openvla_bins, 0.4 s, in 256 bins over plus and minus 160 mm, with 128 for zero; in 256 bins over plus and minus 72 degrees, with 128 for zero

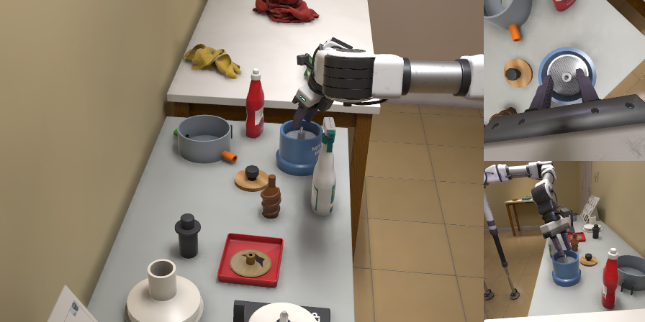R 152 -103 1741, -29 63 72, 69 -38 62, 40. Base. Camera 989, 1 -84 -54

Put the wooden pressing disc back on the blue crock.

85 137 101 129 116 109 118 128 128 128
